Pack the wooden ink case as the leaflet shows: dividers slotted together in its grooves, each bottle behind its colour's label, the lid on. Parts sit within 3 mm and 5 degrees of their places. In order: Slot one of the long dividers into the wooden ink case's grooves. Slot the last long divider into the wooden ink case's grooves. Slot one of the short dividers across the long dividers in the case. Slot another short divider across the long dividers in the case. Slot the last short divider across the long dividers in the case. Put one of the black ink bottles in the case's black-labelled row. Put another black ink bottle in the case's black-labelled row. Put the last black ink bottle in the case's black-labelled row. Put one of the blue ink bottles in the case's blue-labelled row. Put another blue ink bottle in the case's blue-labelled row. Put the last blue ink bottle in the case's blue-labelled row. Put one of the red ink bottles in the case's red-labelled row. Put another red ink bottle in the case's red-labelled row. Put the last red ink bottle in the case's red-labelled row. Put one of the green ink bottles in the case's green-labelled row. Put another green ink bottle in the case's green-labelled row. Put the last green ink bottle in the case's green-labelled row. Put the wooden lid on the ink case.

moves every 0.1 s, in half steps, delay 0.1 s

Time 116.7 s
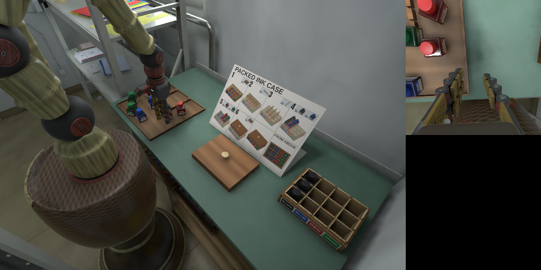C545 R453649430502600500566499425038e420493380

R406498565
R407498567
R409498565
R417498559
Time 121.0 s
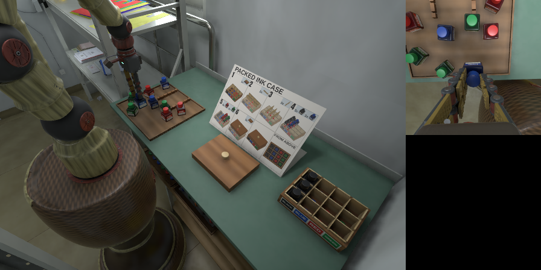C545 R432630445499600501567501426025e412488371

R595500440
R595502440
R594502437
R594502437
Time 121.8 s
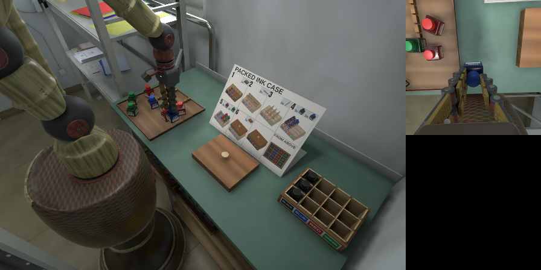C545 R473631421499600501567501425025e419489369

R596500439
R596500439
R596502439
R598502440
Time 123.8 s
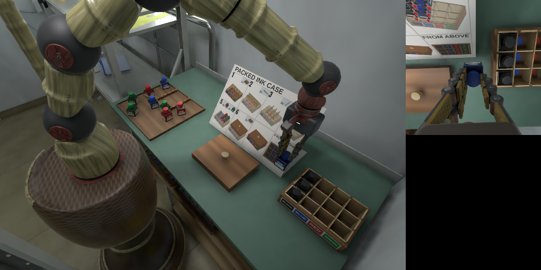C545 R578635362499600500567500425025e486517360

R597502453
R596500454
R589500456
R569500466
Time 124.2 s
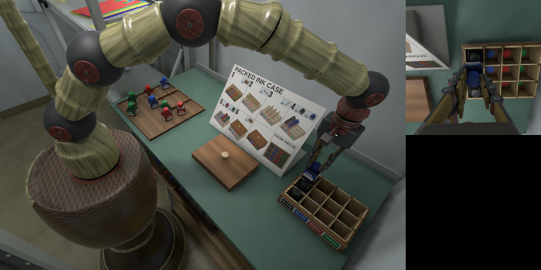C545 R599636352499600500567500425025e501533355

R545498480
R519496492
hold
hold
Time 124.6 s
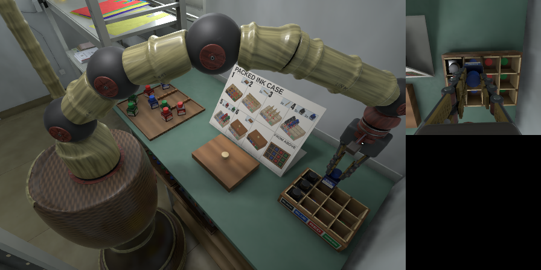C545 R608636348500600500567500425025e505539354

hold
hold
hold
hold
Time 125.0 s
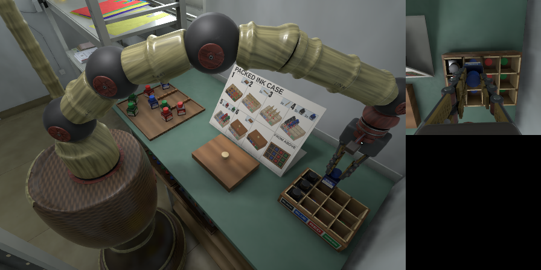C545 R608636348500600499567499425025e505539354

R496494505
hold
hold
hold
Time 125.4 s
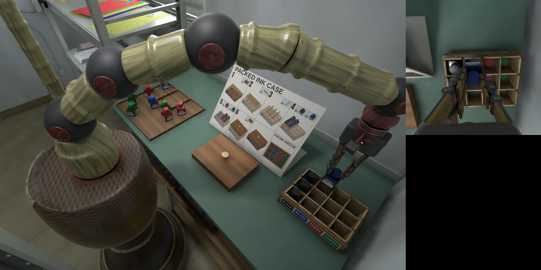C545 R608636348500600499567499425025e505539354

R496508499
R497518497500502500500
R496526499
R497526500
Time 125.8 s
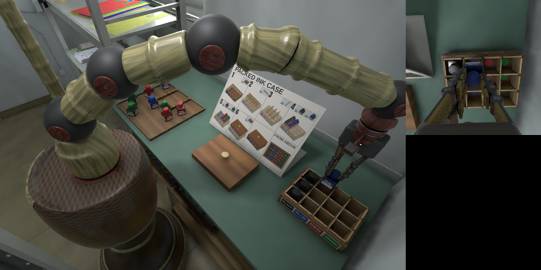C545 R608640348500600499566500425025e506541354

R496524502
R496524502
R496530502
R496538502
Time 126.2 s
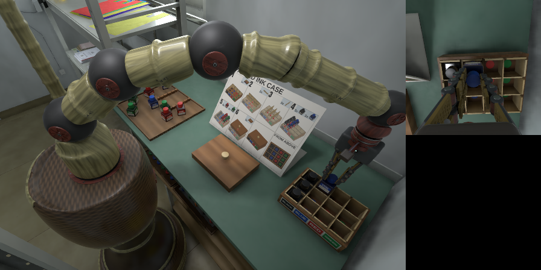C545 R608646348500600499566499425025e507544354

R497540500501500498500
R499534502
R497522500
R496512502500500500513
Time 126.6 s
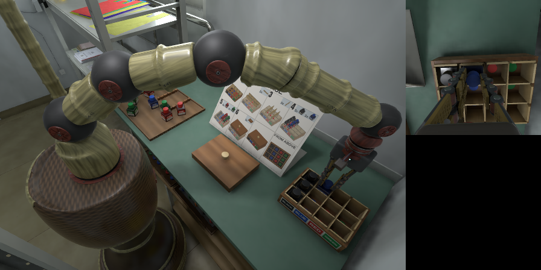C545 R608655348501600500566500425025e508547353

R494504501
hold
hold
hold
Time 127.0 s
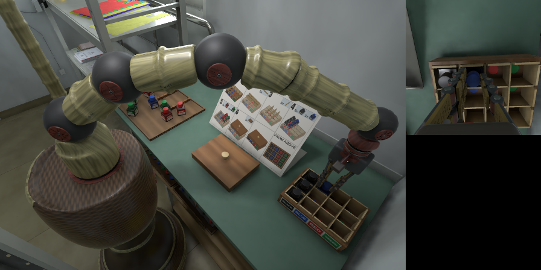C545 R608656348500600500566500425030e509548353

hold
hold
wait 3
R496494502
hold
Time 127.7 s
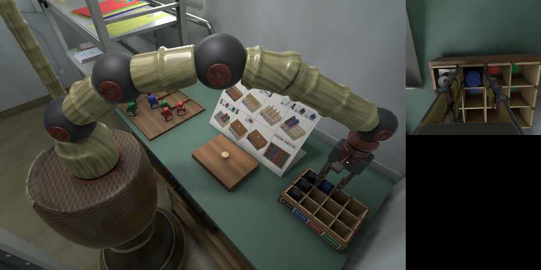C545 R608656348500600500566500425038e508548353

hold
R496496502
hold
R496492502
R494468501
R487444503
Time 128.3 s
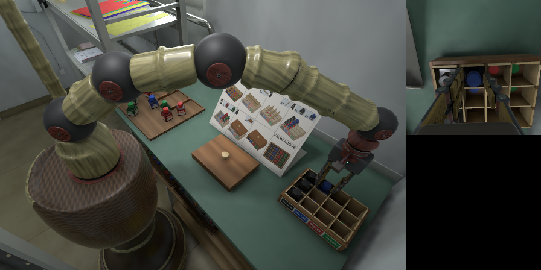C545 R607655348500600500566500425038e508546353

R453446513
R413466528
R391482536500502500500
R389490536
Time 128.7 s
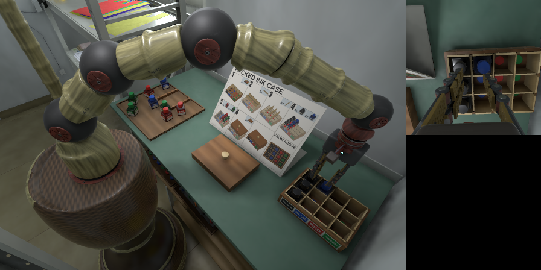C545 R596647352501600500566499425038e496529356

R389498536499502502500
R390500537
R391500543500502503500
R391498548
